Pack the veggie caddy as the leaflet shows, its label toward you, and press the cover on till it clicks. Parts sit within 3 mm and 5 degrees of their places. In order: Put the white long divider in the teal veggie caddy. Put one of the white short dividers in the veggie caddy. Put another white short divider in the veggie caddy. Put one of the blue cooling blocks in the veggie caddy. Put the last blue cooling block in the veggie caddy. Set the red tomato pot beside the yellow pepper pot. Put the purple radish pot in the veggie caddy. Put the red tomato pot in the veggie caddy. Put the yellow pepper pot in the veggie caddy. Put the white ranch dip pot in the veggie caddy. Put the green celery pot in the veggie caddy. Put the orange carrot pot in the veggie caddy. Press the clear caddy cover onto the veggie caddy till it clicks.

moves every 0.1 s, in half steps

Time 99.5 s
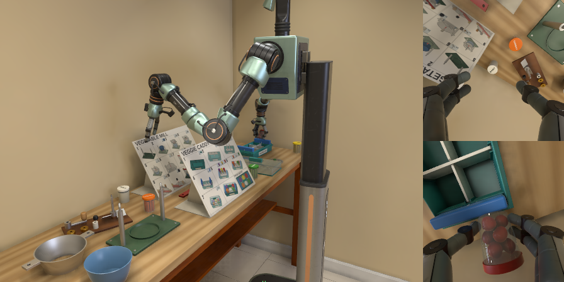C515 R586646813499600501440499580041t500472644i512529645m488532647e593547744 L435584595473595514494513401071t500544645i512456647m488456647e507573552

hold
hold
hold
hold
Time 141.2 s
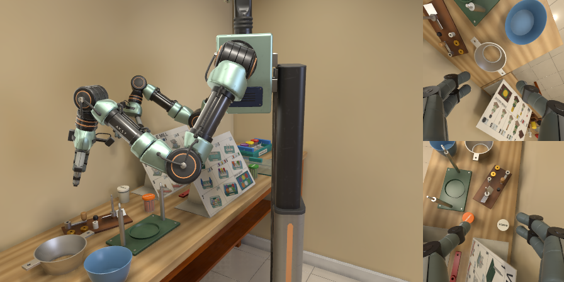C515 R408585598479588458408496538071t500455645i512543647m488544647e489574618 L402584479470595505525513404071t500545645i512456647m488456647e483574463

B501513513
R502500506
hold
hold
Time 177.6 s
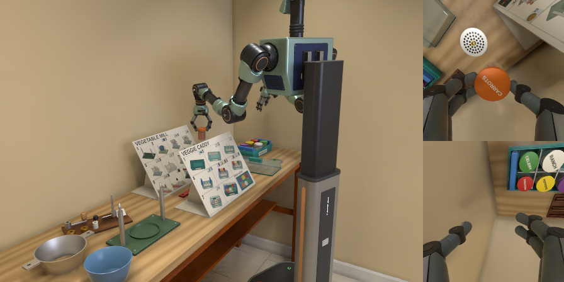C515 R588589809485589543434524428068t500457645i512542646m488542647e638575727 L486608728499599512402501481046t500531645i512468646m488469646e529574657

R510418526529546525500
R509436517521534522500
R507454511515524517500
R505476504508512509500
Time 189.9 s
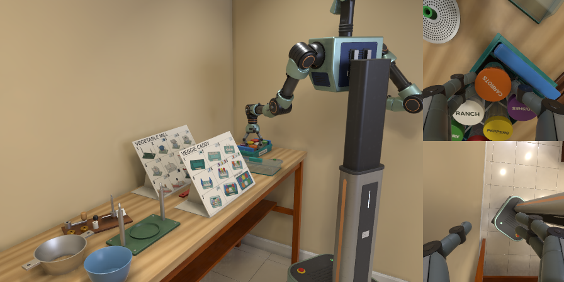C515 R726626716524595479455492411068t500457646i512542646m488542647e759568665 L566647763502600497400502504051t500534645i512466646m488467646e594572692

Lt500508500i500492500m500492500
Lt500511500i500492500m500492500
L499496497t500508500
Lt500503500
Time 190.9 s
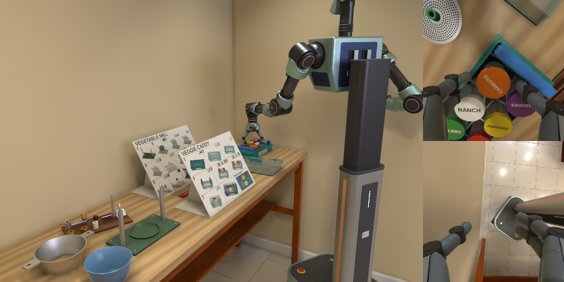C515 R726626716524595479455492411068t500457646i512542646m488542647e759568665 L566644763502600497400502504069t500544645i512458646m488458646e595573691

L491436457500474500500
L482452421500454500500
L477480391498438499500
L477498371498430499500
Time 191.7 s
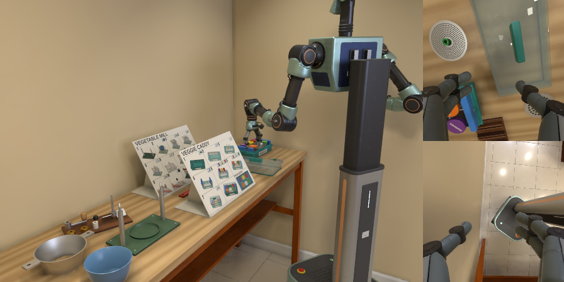C515 R725626716524595479455492411068t500457646i512542646m488542647e759568665 L561633721503600501427503431069t500544645i512458646m488458646e590586648

L507518395503450499500
L509540430503464499500
L506550467
L502540492
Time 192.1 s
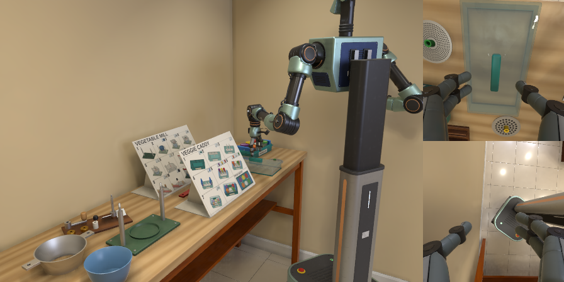C515 R726626715524595479455492411068t500457646i512542646m488542647e759568665 L563640706503600504447505415069t500544645i512458646m488458646e588583629

hold
hold
hold
hold
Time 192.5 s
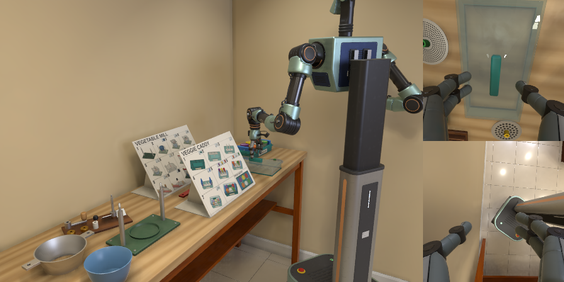C515 R726626716524595479455492411068t500457646i512542646m488542647e759568665 L563642706503600504447505415069t500544645i512458646m488458646e589583629

L499514497t500491500i500509500m500509500
L498530499t500488500i500512500m500512500
L499536497t500488500i500512500m500512500
L500528500t500488500i500512500m500512500
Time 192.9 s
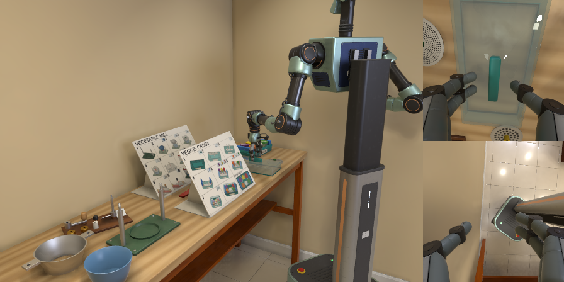C515 R726626716524595479455492411068t500457646i512542646m488542647e759568665 L562647706503600504447505415049t500534645i512467646m488467647e590584630

L501518498t500498500i500502500m500502500
Lt500488497i500509498m500509498
Lt500495500i500505500m500505500
Li500504500
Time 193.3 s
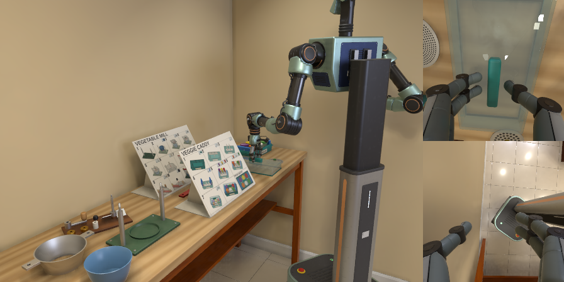C515 R726626716524595479455492411068t500457646i512542646m488542647e759568665 L562649705503600504447505415030t500523644i512476645m488476646e591584630

Lt500499500m500502500
Lt500486495i500510497m500510497
L500498500t500497500i500502500m500503500
Lt500492498i500507499m500507499
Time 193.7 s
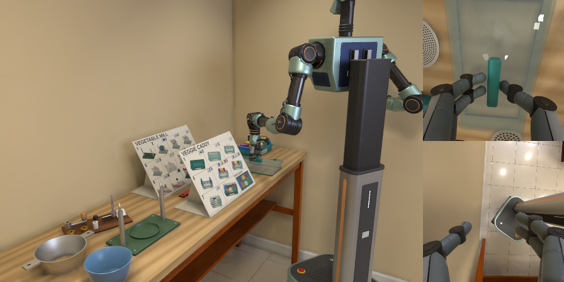C515 R726626716524595479455492411068t500457646i512542646m488542647e759568665 L562649705503600504447505415017t500516643i512482645m488482645e591584630

L499498502t500509503i500496502m500495502
Lt500507502
L500498500t500508502
Lt500503501
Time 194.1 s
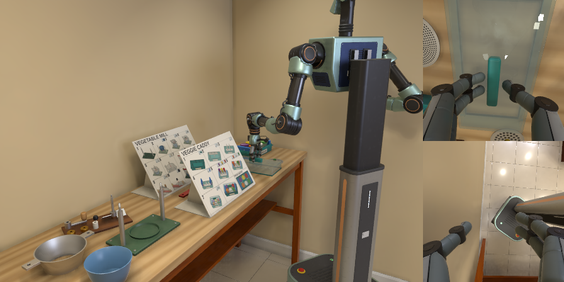C515 R726626716524595479455492411068t500457646i512542646m488542647e759568665 L562649706503600504447505415028t500523645i512479646m488478647e591584630

Lt500496500i500505500m500505500
Li500505500
Lt500495500i500505500
Lt500495500i500505500m500505500
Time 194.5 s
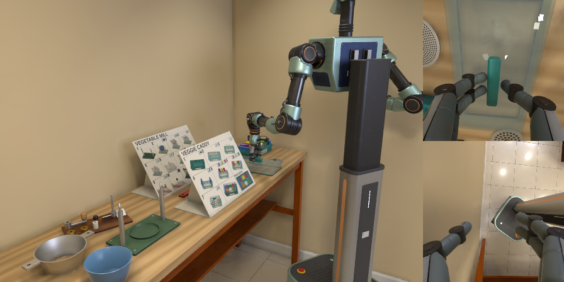C515 R726626716524595479455492411068t500457646i512542646m488542647e759568665 L562649706503600504447505415020t500520645i512482647m488482647e591584630

Lt500496500i500505500m500505500
Lt500495500i500501500m500505500
Lt500496499i500504499m500504499
Lt500485493i500512495m500512495
Lt500475487i500520491m500520491
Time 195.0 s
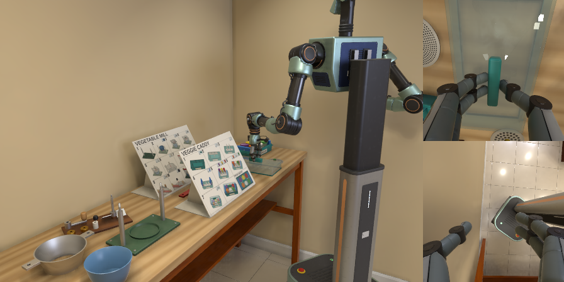C515 R726626716524595479455492411068t500457646i512542646m488542647e759568665 L562649706503600504447505415013t500515645i512485646m488485647e591584630

Lt500472484i500522489m500522489
L501486498i500523490m500523489
L501462498t500473485
L496436507499494502500
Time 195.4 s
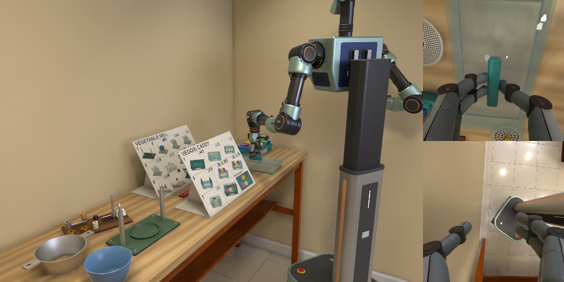C515 R725626716524595479455492411068t500457646i512542646m488542647e759568665 L562645706503600504447505415012t500515645i512486646m488486646e590584629

L488416519496484503500
L480410544495468504500
L473412569495450504500
L475426591496436503500
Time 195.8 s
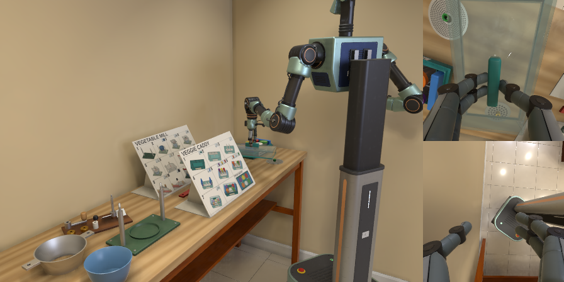C515 R725626716524595479455492411068t500457646i512542646m488542647e759568665 L558627716499600502472501404012t500515645i512486646m488486646e586584639

L483438602500432500500
L496452613504432497500
L506464618505434496500
L517478624505438494500
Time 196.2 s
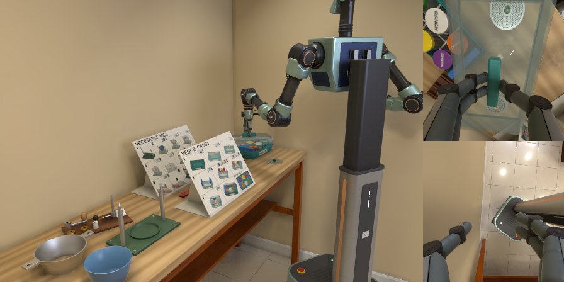C515 R725626716524595479455492411068t500457646i512542646m488542647e759568665 L556619740501600503520502402012t500515645i512486646m488486646e587583665

L524488623505442494500
L532500620505444496500
L539508617504446497500
L545516613502446501500
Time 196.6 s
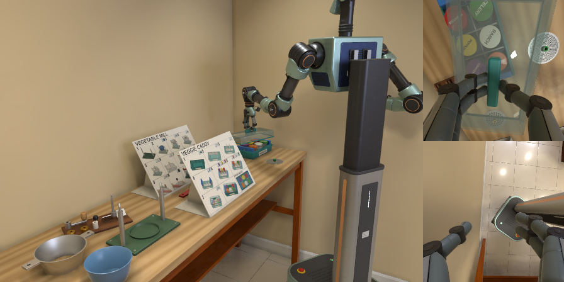C515 R725626716524595479455492411068t500457646i512542646m488542647e759568665 L563620765503600505556503417012t500515645i512486646m488486646e592575687

L546522603500448504500
L542524580498454508500
L528520551498466508500
L516514526499478506500
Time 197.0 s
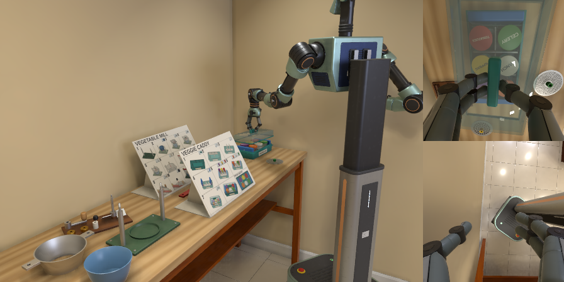C515 R726626716524595479455491411068t500457646i512542646m488542647e760568665 L570625780497600502577504437012t500515645i512486646m488486646e597565702

L505506507501490503500
hold
hold
hold
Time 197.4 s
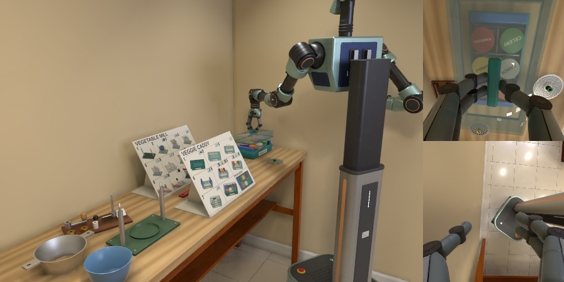C515 R726626716524595479455492411068t500457646i512542646m488542647e760568665 L570625781496600503579505439012t500515645i512486646m488486646e597564703

hold
hold
hold
hold
L498512495502498501500
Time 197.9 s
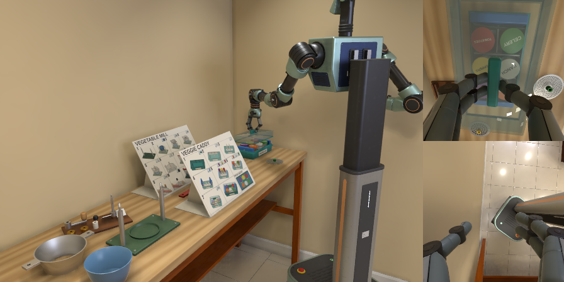C515 R726626716524595479455492411068t500457646i512542646m488542647e760568665 L570625781496600503579505439012t500515645i512486646m488486646e597564703

L499526493504498502500
L501532494504500502500
L499526497
L499522497
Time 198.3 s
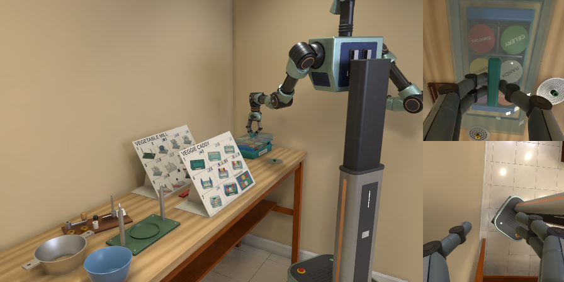C515 R726626716524595479455492411068t500457646i512542646m488542647e760568665 L570631780495600504579507439012t500515645i512486646m488486646e597565702

L499520497
L502520496
L501520498
L501520498
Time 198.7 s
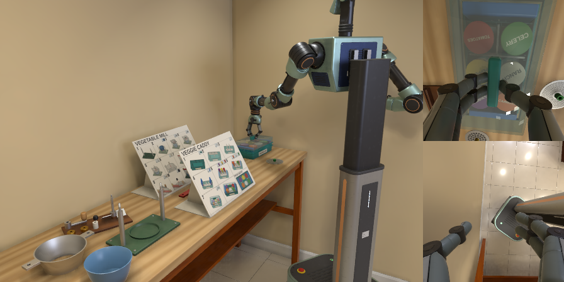C515 R726626716524595479455492411068t500457646i512542646m488542647e760568665 L570636780495600504579507439012t500515645i512486646m488486646e597564703

L499518497
L499510497
hold
hold
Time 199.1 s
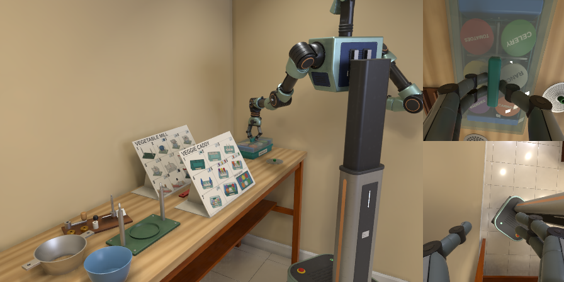C515 R726626716524595479455492411068t500457646i512542646m488542647e760568665 L570639780495600505579507439012t500515645i512486646m488486646e596564703

hold
L501504498
L501510498
L501514498
L499518497t500474486i500523489
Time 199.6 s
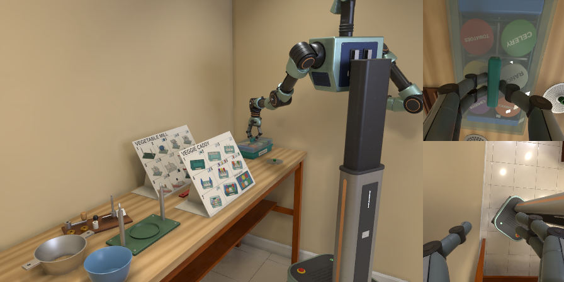C515 R726626716524595479455492411068t500457646i512542646m488542647e759568665 L570639780495600505579507439011t500514644i512486646m488486646e596563704

L499522497
L499526497
L499528497
L498528499
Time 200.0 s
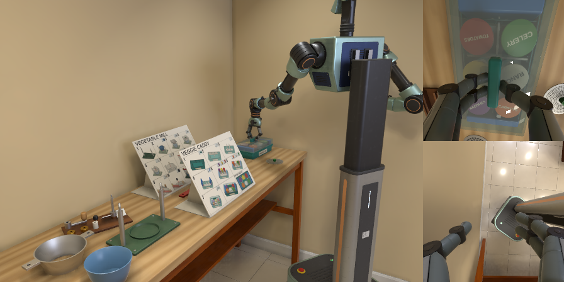C515 R726626715524595479455492411068t500457646i512542646m488542647e759568665 L570640780494600505579508439011t500515644i512487646m488487646e595562704

hold
L499528497
hold
hold
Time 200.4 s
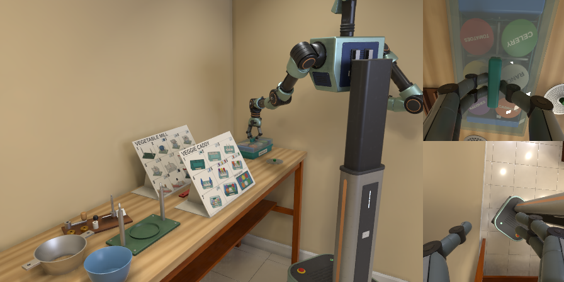C515 R726626715524595479455492411068t500457646i512542646m488542647e759568665 L570640780494600506579508439011t500515644i512487646m488487646e595562704

L501516498
L501506498
L501500498
L501496498
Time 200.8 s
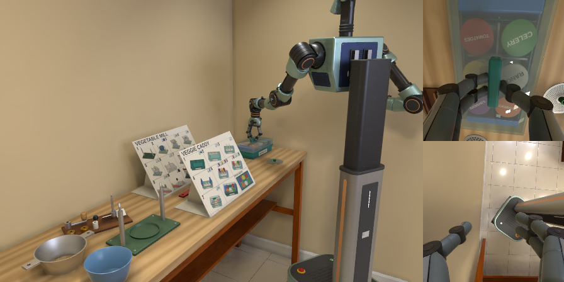C515 R726626716524595479455492411068t500457646i512542646m488542647e759568665 L570640780495600505579507439012t500515644i512487646m488487646e596563704

L501494498i500521490m500521490
L501494498
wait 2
L501498498t500485494i500511496m500511496
Lt500499500i500501500m500501500
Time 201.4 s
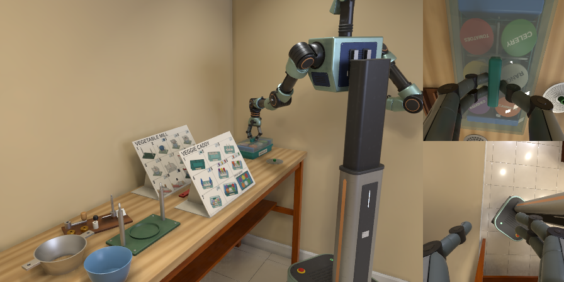C515 R726626716524595479455492411068t500457646i512542646m488542647e760568665 L570639780495600504579507439012t500516644i512487646m488486646e596564703

L501500498t500501500i500499500m500499500
Lt500503500i500498500m500498500
Lt500503499i500497499m500497499
L501498498t500508500i500490500m500491500
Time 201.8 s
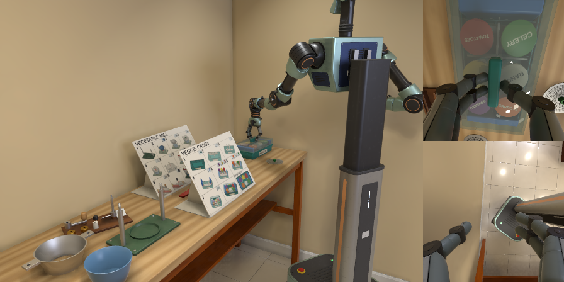C515 R726626716524595479455492411068t500457646i512542646m488542647e760568665 L570640780495600505579507439018t500519645i512484646m488484646e596563703

L499480497t500514500i500486500m500486500
L499458497t500511501
L500434496
L502418496
